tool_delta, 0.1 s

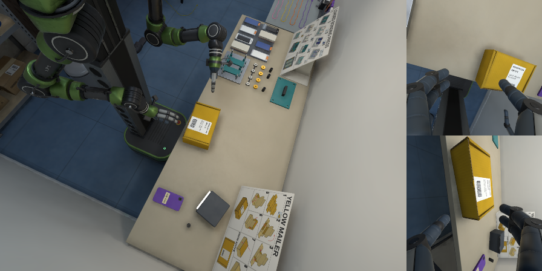R -96 916 427, 82 56 -13, 52 -82 -21, 90, tips 0 -54 146, 12 53 147, -12 53 147. L 119 858 627, 6 96 -27, -9 -26 -96, 89, tips 0 54 146, 12 -53 147, -12 -52 147. Base. Camera 1887, 7 93 36, 100 -8 0

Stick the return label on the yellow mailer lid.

done
